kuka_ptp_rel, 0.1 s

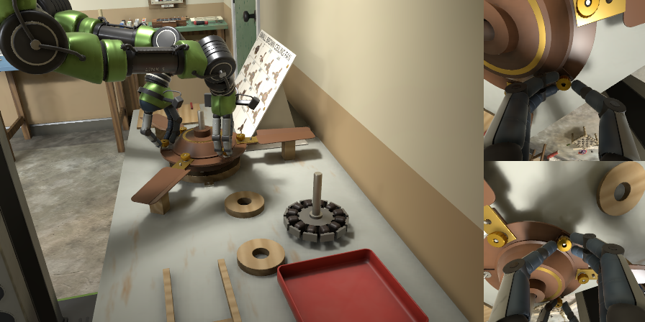R joints -16 2 80 31 -61 119, 475 -63 91, -3 -6 -100, -39 -92 7, 20, tips 0 -20 145, 12 17 146, -12 17 147. L joints -28 -6 89 33 -100 64, 330 32 92, 5 3 -100, -81 -58 -6, 19, tips 0 19 145, 12 -16 146, -12 -17 147. Torso joints 833. Base. Camera 312 -995 526, 19 87 -45, 97 -23 -4

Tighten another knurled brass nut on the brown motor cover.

R: PTP_REL {A1 0.18, A2 1.91, A3 -2.29, A4 -0.06, A5 -7.20, A6 -10.55}
R: GRIP(21.3)
L: PTP_REL {A1 -0.34, A2 -1.77, A3 1.69, A4 -0.09, A5 7.62, A6 10.08}
L: GRIP(20.3)
L: SET_index({index_x 0.0, index_y -1.7, index_z 0.0})
L: SET_middle({middle_x 0.0, middle_y -1.4, middle_z -0.4})
